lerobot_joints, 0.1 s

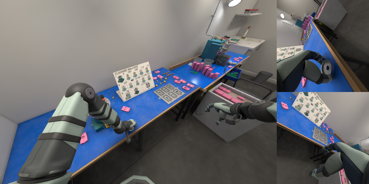R joints 171 77 27 120 65 -3 -61, 443 -364 1077, 0 -1 -100, 98 17 0, 65, tips 13 1 105, 20 78 106, 6 78 106, -8 34 56. L joints 110 6 19 112 2 36 -49, 473 89 816, 14 15 -98, -76 65 0, 42, tips 13 -12 104, 20 -66 105, 5 -66 105, -8 -34 51. Torso joints 762. Base. Camera 137 5 1502, 74 6 -67, 8 -100 0
{"right_j1.pos": 171.0, "right_j2.pos": 77.1, "right_j3.pos": 27.1, "right_j4.pos": 119.8, "right_j5.pos": 65.5, "right_j6.pos": -2.6, "right_j7.pos": -61.2, "right_grip.pos": 80, "right_thumb_x.pos": 12.6, "right_thumb_y.pos": 0.8, "right_thumb_z.pos": 104.5, "right_index_x.pos": 20.0, "right_index_y.pos": 77.9, "right_index_z.pos": 105.7, "right_middle_x.pos": 5.5, "right_middle_y.pos": 77.8, "right_middle_z.pos": 105.5, "right_ring_x.pos": -8.1, "right_ring_y.pos": 33.9, "right_ring_z.pos": 55.6, "left_j1.pos": 109.9, "left_j2.pos": 5.7, "left_j3.pos": 18.8, "left_j4.pos": 111.6, "left_j5.pos": 1.5, "left_j6.pos": 35.8, "left_j7.pos": -48.8, "left_grip.pos": 52, "left_thumb_x.pos": 12.8, "left_thumb_y.pos": -11.6, "left_thumb_z.pos": 104.4, "left_index_x.pos": 19.9, "left_index_y.pos": -66.1, "left_index_z.pos": 105.1, "left_middle_x.pos": 4.9, "left_middle_y.pos": -65.6, "left_middle_z.pos": 105.0, "left_ring_x.pos": -8.2, "left_ring_y.pos": -33.8, "left_ring_z.pos": 50.6, "t1.pos": 762.2, "forward.pos": 0.0, "left.pos": 0.0, "turn_left.pos": 0.0}

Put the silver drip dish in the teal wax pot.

{"right_j1.pos": 171.1, "right_j2.pos": 77.2, "right_j3.pos": 27.1, "right_j4.pos": 119.8, "right_j5.pos": 65.6, "right_j6.pos": -2.6, "right_j7.pos": -61.2, "right_grip.pos": 80, "right_thumb_x.pos": 12.7, "right_thumb_y.pos": 0.6, "right_thumb_z.pos": 104.5, "right_index_x.pos": 20.0, "right_index_y.pos": 78.1, "right_index_z.pos": 105.7, "right_middle_x.pos": 5.5, "right_middle_y.pos": 78.0, "right_middle_z.pos": 105.5, "right_ring_x.pos": -7.9, "right_ring_y.pos": 33.7, "right_ring_z.pos": 55.0, "left_j1.pos": 113.0, "left_j2.pos": 6.1, "left_j3.pos": 19.4, "left_j4.pos": 113.8, "left_j5.pos": 2.7, "left_j6.pos": 35.0, "left_j7.pos": -47.6, "left_grip.pos": 34, "left_thumb_x.pos": 13.4, "left_thumb_y.pos": -23.7, "left_thumb_z.pos": 102.6, "left_index_x.pos": 19.0, "left_index_y.pos": -59.3, "left_index_z.pos": 104.4, "left_middle_x.pos": 4.9, "left_middle_y.pos": -57.9, "left_middle_z.pos": 103.1, "left_ring_x.pos": -8.2, "left_ring_y.pos": -33.8, "left_ring_z.pos": 48.6, "t1.pos": 762.3, "forward.pos": 0.0, "left.pos": 0.0, "turn_left.pos": 0.0}
